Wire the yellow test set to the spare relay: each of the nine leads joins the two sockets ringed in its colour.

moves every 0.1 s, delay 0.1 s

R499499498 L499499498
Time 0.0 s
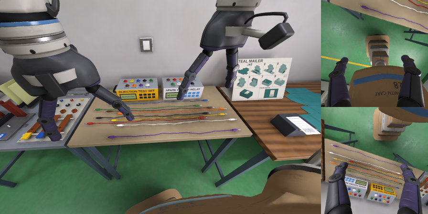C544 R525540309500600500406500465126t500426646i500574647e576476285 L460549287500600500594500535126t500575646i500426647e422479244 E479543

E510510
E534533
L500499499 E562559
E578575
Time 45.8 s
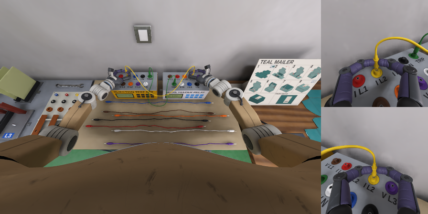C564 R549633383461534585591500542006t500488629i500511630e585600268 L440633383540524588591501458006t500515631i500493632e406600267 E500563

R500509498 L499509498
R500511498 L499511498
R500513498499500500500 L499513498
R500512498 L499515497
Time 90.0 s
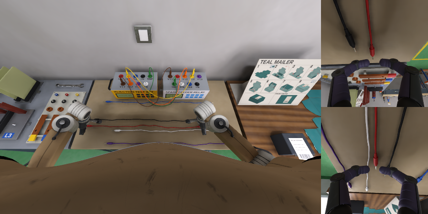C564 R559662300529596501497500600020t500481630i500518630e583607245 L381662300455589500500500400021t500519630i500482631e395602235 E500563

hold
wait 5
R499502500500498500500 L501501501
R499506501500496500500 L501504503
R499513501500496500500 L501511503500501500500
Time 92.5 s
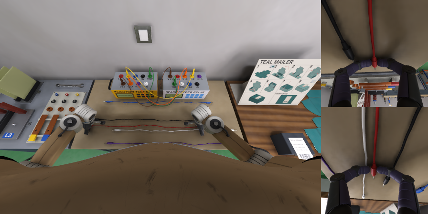C564 R558670301529596502492500600014t500482629i500512631e582607246 L382670302455589500499500400010t500513630i500487630e393602238 E500563

Ri500495500 Lt500487491i500521485
Ri500495500 Lt500481486i500527478
Ri500498500 Lt500485490i500522484
Rt500508498i500489493 Lt500487493i500519489
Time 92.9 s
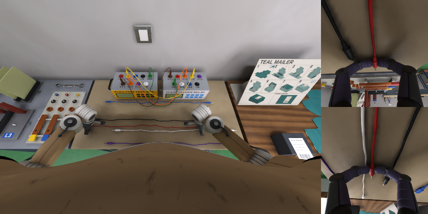C564 R559670301529596502492500600009t500481629i500507631e582607246 L382670302455589500499500400007t500513629i500489629e393602238 E500563

Rt500516492i500478483 Lt500491495i500514493
Rt500522487i500472474 Li500513493
Ri500472475 Lt500492495
hold
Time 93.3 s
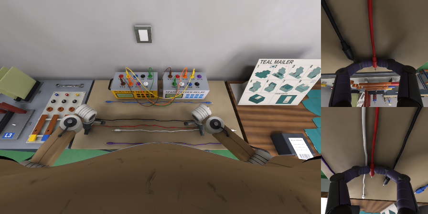C564 R558670301529596502492500600006t500483629i500506630e582607246 L382670302455589500499500400007t500513629i500489630e393602238 E500563

R501500500t500521487i500471475
hold
Rt500521487
hold
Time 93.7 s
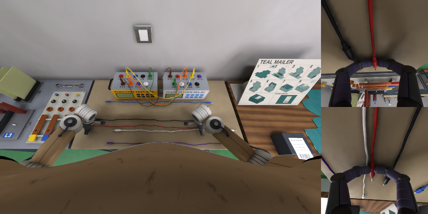C564 R558670301529596502492500600005t500484629i500506630e582607246 L382670302455589500499500400007t500513629i500489630e393602238 E500563

hold
R500499500t500521486i500470473 L501497499
R499497501502500501500 L501495500
R496491503506502504500 L503490504502498498500
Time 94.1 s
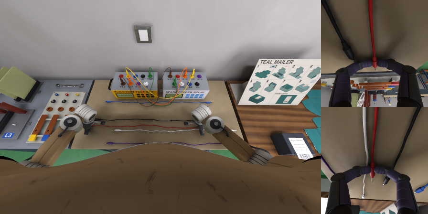C564 R558670301529596502492500600005t500485629i500507631e582607246 L382670302455589500499500400007t500513629i500489630e393602238 E500563

R493484506512505507500 L504486509505496495500
R488476512519507511500 L505484518509494492500
R483471518524508515500 L505484526511493489500
R479468524525507517500 L506484534513493487500
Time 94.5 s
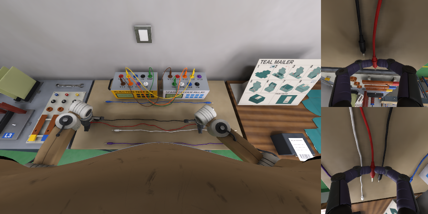C564 R554663306518596520500479598005t500485629i500507631e587606243 L383665308462593505506508401007t500513629i500489630e397603237 E500563

R477468529525505518500 L506485537513493486500t500491494i500515491
R476466533525504519500 L507484541514492485500t500489493i500518489
R476464536525503521500 L509483544514492484500t500487491i500521486
R476462539523502522500e515490514 L512482546515493483500t500485490i500523484
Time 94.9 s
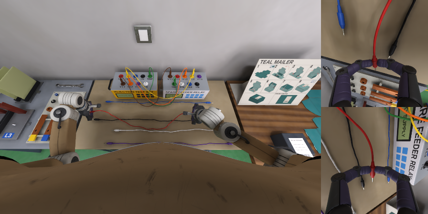C564 R544649319497586552516449585005t500485629i500507631e598601247 L386659324481596520520523405007t500513629i500489630e411607245 E500563

R474459542523500523500e506496507 L514479549515494482500t500483488i500525481
R475457545521498524500e502498506 L517477550515495480500t500481486i500528478
R476455547519497525500e501497511 L519474551515495479500
R479455550516495526500e501494520 L523471551514496477500t500480486i500529478
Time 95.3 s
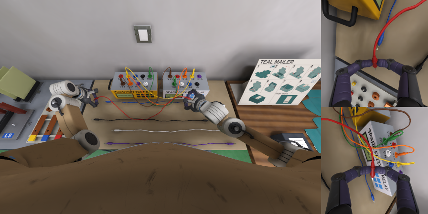C564 R533632338473561574536435567005t500485629i500507631e602598251 L393651345506592539536534413007t500512629i500489630e424605263 E500563

R482457550512494525500e500491527 L525469548512497476500i500529477
R485458550506493526500 L529465546511498474500t500483488i500526481
R487458551501492528500 L533461545510498473500t500487491i500521486
R491465550495492528500 L537460540508498472500t500490493i500516490
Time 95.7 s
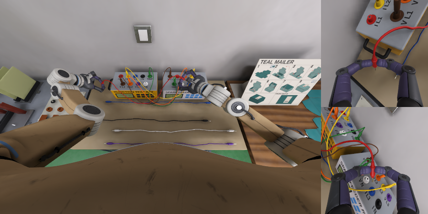C564 R525614358449537578554443562005t500485629i500507631e601595261 L405638366534577554552533421006t500512630i500489630e431592283 E500563

R495474547490493528500 L538461535506499471500t500491494i500515491
R500488541485494527500 L539466528503500472500
R502505534482496524500 L536474521501500474500
R502528525482498519500 L530488514499500477500
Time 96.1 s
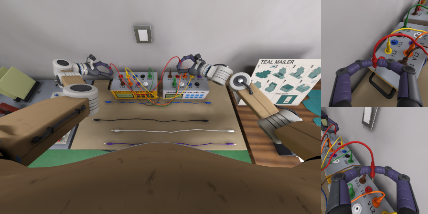C564 R522606376431525568564476573005t500485629i500507631e596590276 L422623380560554559562515423007t500512630i500489630e431579295 E500563

R502544516485499513500 L522501508499500482500
R501540507492500507500 L512507503499500490500t500490494i500517490
R501527502 L505506499
R500514499 L502503498t500491494i500515491
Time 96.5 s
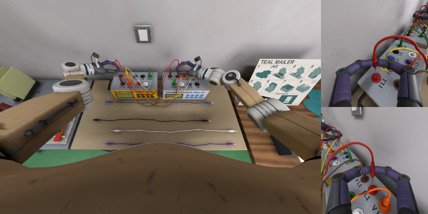C564 R523622382426523563565500576005t500485629i500507631e587587285 L430623384570541558564500423007t500512630i500489630e427576297 E500563

R500506498 L501501497
R500501498 L501500498
hold
hold
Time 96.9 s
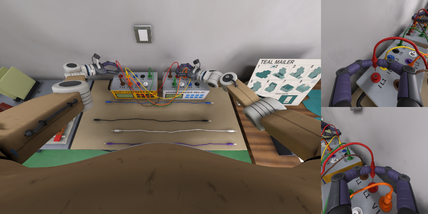C564 R523625383426524563565500576005t500485629i500507631e584587286 L430624384570541558564500423007t500512630i500489630e426576297 E500563

hold
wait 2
R500498497 L500497497
hold
hold
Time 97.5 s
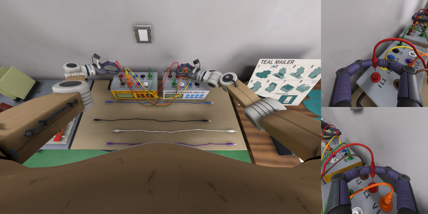C564 R523625382426524563565500576005t500485629i500507631e584587286 L430624383570541558564500423007t500512630i500489630e426577297 E500563

L500498498
hold
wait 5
R499503500 L498504496
R498508502 L497510495
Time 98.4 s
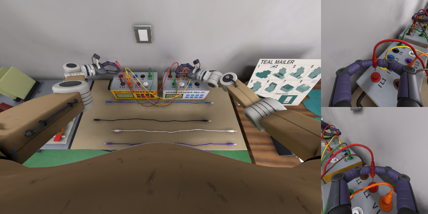C564 R523625383426524563565500576005t500485629i500507631e584587286 L430625383570541558564500423007t500512630i500489630e426577297 E500563

R498510501 L497512495
R499509499 L498509496
R500507498 L500507497
R501505498 L501506498
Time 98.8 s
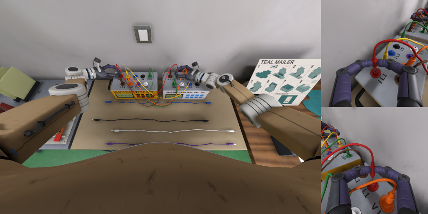C564 R522629383426524563565500576005t500485629i500507631e581585288 L429629382570541558564500423007t500512630i500489630e422578296 E500563

R503505496 L500504497
R503504495 L499503496
R503504495 L499501497
R502503496499500499500 Lt500490494i500517489
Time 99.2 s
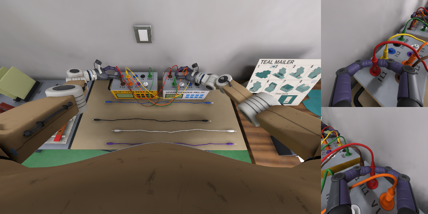C564 R523631384426523563565500576005t500485629i500507631e579585290 L429632382570541558564500423007t500512630i500489630e419579295 E500563

Lt500488493i500520487
Lt500486491i500523484
R501502497 Lt500483488i500526479
R501504497 L500502498t500481487i500528477
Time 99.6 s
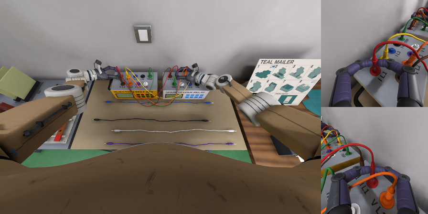C564 R523632384426524563565500576005t500485629i500507631e579585290 L428632382570541558564500423007t500512630i500489630e419579296 E500563

R501506497 L500505497t500480486i500530475
R501509497 L499507497
R500510497 L499508498i500530475
R499513497 L499509498
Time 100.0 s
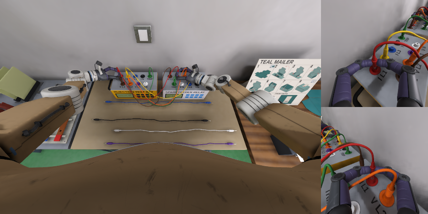C564 R523633384426523563565500576005t500485629i500507631e577584292 L428634383570541558564500423007t500512630i500488631e416579296 E500563

R499514498 L499511497
R499514498 L498512497499499500500
R499514498 L498512498
L498510497e486497499
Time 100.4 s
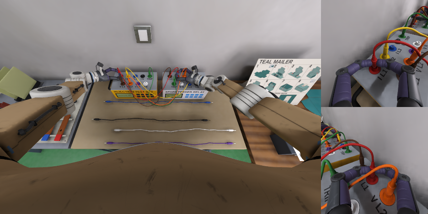C564 R523635385425522563564500577005t500485629i500507630e571580297 L428636384570540559564501423006t500511630i500488631e409579296 E500563

Le491499499
hold
hold
R499511497497501499500e507507495 L497506498e514507501
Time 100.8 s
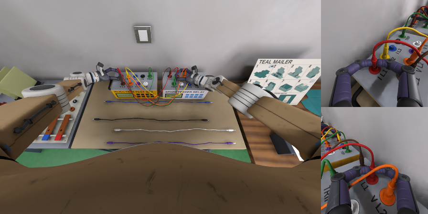C563 R523635385425522563564499577005t500485629i500507630e569580298 L428636384570540559564501423006t500511630i500488631e405577296 E500563

R499504497498501499500e517510492 L498503498e527508503
R500500497e518511490 L498500498e526506503
R500497497e514509491 L498497497
R499496498e507504495 L498497497
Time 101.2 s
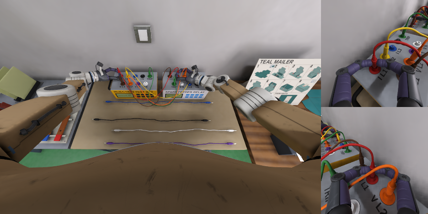C564 R523635384426524563565501576005t500485629i500507630e575582294 L428636383570541559564500423006t500511630i500488631e413578296 E500563

Re502501499
hold
hold
R500497497
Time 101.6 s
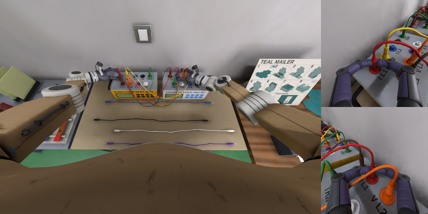C564 R524634383426524563565500576005t500485629i500507631e577584291 L429635382570541559564500423006t500511630i500488631e417579295 E500563

hold
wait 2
Rt500522486i500469473 Lt500483487i500527479
Rt500518489i500475479 Lt500493495i500513493
Rt500508496i500491492 Lt500501500i500500501
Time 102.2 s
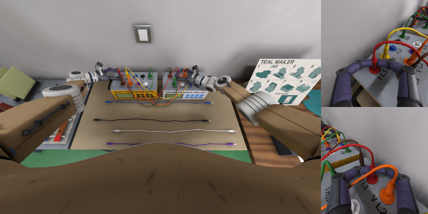C564 R524634383426524563565500576005t500485629i500507631e578584290 L429635382570541559564500423006t500511630i500489631e417579295 E500563

R499498498t500498500i500508498 Lt500503500i500497500
Rt500496501i500512499 Lt500505500i500495500
Rt500495501i500513500 Lt500507500i500493499
Ri500508501 Lt500505500
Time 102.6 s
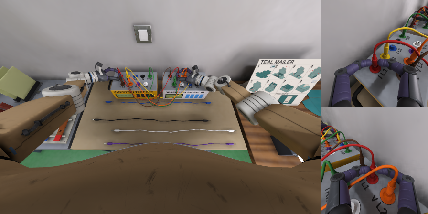C564 R524634383426524563565500576015t500482630i500514630e578584291 L428635382570541559564500424013t500516630i500486631e417579295 E500563

Ri500502501 Lt500502500i500497500
Rt500501500 Li500499500
Rt500501500
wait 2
R500497497
R500494497 L500497497
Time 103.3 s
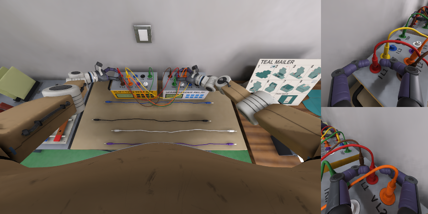C564 R524634383426524563565500576021t500481630i500518631e578584290 L428635382570541559564500424021t500519630i500481631e417579295 E500563

R500490497
R502477496501499499500 L499495496
R505463494503499497500 L496493494499501502500
R510447492508499492500 L491492492496503505500
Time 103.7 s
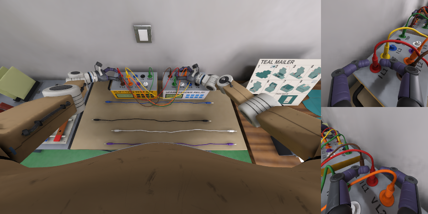C564 R524632383426524563565500576021t500481630i500518631e582586288 L428635382570541559564500423021t500519630i500481631e418579295 E500563

R513436491513499487500 L486491491493505509500
R516437490517499481500 L479493490491506513500
R518449489519500477500 L475496488490507515500
R521467487519502474500 L472501486489509517500
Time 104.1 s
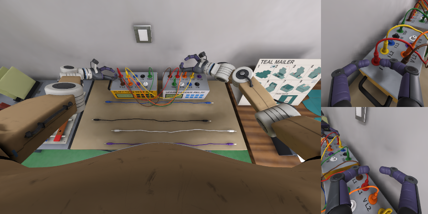C564 R529608380430527566562477575021t500481630i500518631e595587280 L422633379568553551560501420021t500519630i500481631e419577296 E500563

R521484485518504473500e525494485 L471503484488510519500
R522502480515506472500 L471507479488511521500
R524514475511508472500 L472509474488512523500
R525527467506511472500 L473513467488514525500
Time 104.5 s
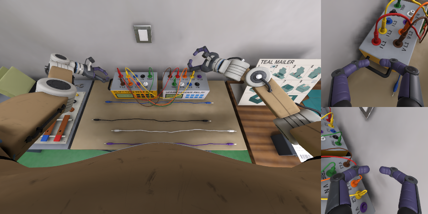C564 R539601375446534577549438561021t500481630i500518631e607585273 L410636373556577532548501412021t500519630i500481631e412575297 E500563

R526536462501513472500 L475514462489514525500
R525543456495513474500 L478516458491514525500
R523545453489513477500 L482516456492514524500
R521546452484512479500 L487517455493513523500
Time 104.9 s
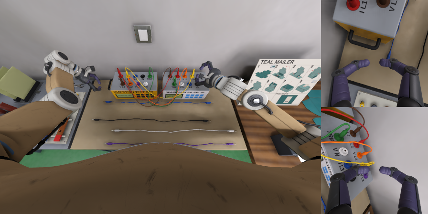C564 R550615360476548584529421554021t500481630i500518631e611589260 L398643358529595510530501405021t500519630i500481631e412583291 E500563

R519546450479510481500 L489517453494511522500
R517545449475508482500 L492517452496510521500
R515542451473507484500 L494515453497509520500
R513538454472505486500 L496515456498508518500
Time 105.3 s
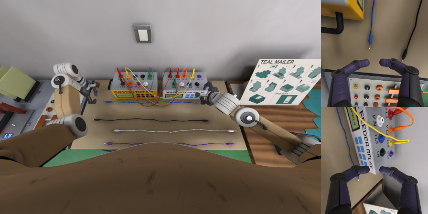C564 R559635340503572569517432571021t500481630i500518631e608593254 L392650339498600500513500401021t500519630i500481631e413598274 E500563

R512536455470503487500 L498515458498507516500
R511534458469501489500 L499514461499506515500
R509532462468499490500 L501513464499505514500
R506528469470498492500 L502512471500504511500
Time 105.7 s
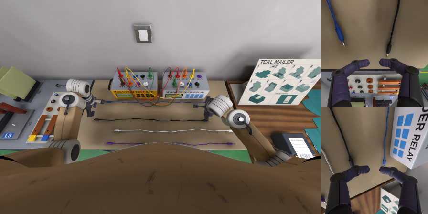C564 R565650321520592535510463592021t500481630i500518631e590605244 L391656322473596499503500400021t500519630i500481631e407605255 E500563

R504525477472497493500 L502511477500503507500
R502517486481498496500 L501508486500501504500
R500510493490499498500 L501505493
hold
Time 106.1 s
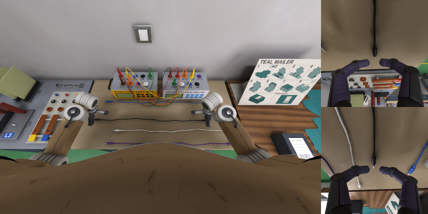C564 R567661310528596501504498600021t500481630i500518631e578608248 L391661313462592501498500400021t500519630i500481631e401604245 E500563

hold
R501499499
hold
hold
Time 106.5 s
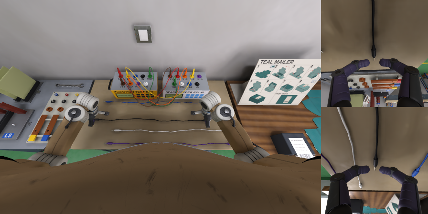C564 R567662310529596498504500600021t500481630i500518631e577608249 L391662312462592501499500400021t500519630i500481631e400604245 E500563

hold
hold
hold
R500500500 L500499500
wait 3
R501502501 L501502500500501500500
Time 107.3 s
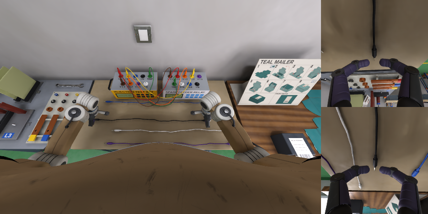C564 R567662310529596498504500600021t500481630i500518631e577608249 L391662312462592501499500400021t500519630i500481631e400604245 E500563

R501506502 L501506500500502500500
R501512502 L501512500500502500500
R501516501 L501516499500502501500
R501515500 L501515499
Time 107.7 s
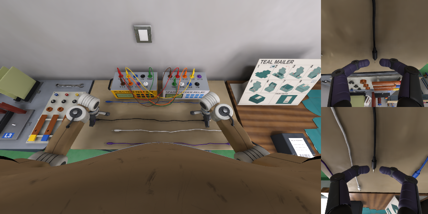C564 R567665311529596498504501600021t500481630i500518631e578607250 L391665313462592501497500400021t500519630i500481631e400604246 E500563

R501511499 L500510499
R500506498 L500505499
R500503499 L501502499
hold
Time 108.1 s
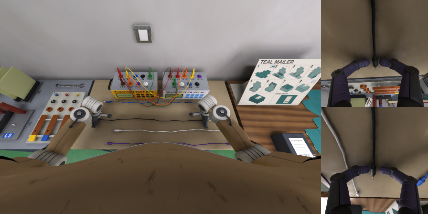C564 R568670311529596498504500600021t500481630i500518631e578607251 L391670313461592501496500400021t500519630i500482631e399604247 E500563

hold
Rt500504500i500495500 L500500499t500495500i500505500
hold
hold
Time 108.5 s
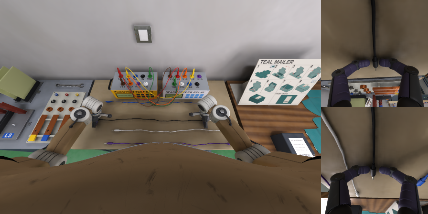C564 R568670311529596499504500600017t500483630i500516630e578607251 L391670313461592502496500400016t500516630i500483630e399604247 E500563

Rt500503500i500496500 Lt500497500i500505500
Ri500496501 Li500504500
Rt500503501i500496501 Lt500502500i500500501
Rt500502498i500495497 Lt500495496i500511494
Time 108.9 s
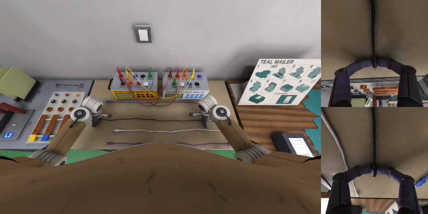C564 R567670312529596499504500600010t500486630i500512630e578607251 L391670313461592502496500400009t500513630i500487630e399604247 E500563

Rt500510493i500484489 Lt500487491i500521485
Rt500516487i500474479 Lt500481487i500527478
Rt500517487i500473478 Lt500485490i500522484
Rt500516490i500476483 Lt500487493i500519488
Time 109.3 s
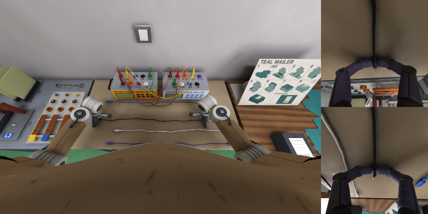C564 R568671311529596498504500600007t500487628i500511629e578607251 L391670313461592502496500400007t500513629i500489629e400604247 E500563

Rt500512494i500480488 Lt500491495i500515492
Rt500508496i500485492 Lt500492496i500513493
Rt500507497i500486493 Li500514492
Rt500508496i500486492
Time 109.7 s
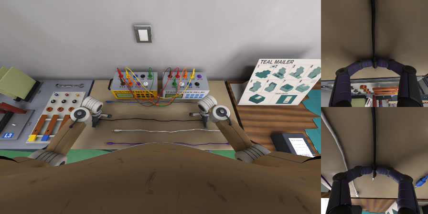C564 R568670311529596499504500600006t500488629i500510630e578607251 L391670313461592502496500400007t500513629i500489630e399604247 E500563

hold
Rt500510494i500483489
Rt500508496i500486492
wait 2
R500498499t500510494i500483489 L501498499
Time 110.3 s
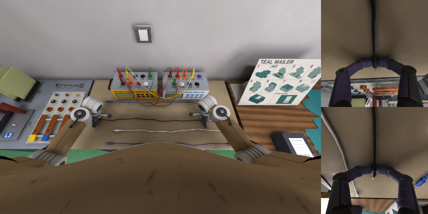C564 R568670311529596499504500600006t500487629i500510630e578607251 L391670313461592502496500400007t500513629i500489630e399604247 E500563

R500496499501500500500t500512493i500480487 L502495499
R499491499503502500500i500481487 L504489499502498499500
R497484500506505502500t500508496i500486492 L507480501506496497500
R493474504512510506500 L515466505512491494500
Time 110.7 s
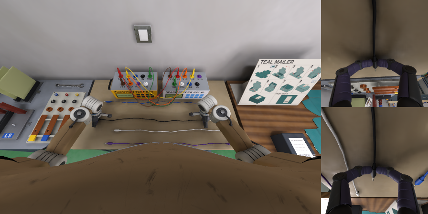C564 R567669311529596500505499600006t500487629i500510630e579607250 L392669313461592502497501400007t500513629i500489630e400604246 E500563

R491467509517515509500 L523454510517487492500
R491464512521517510500t500509494i500485490 L529449514520485489500t500489494i500517490
R491466515522517511500t500512493i500482488 L531451518521486488500t500487492i500519487
R491468518523515512500t500513491i500479485 L534452522522486487500t500486491i500522485
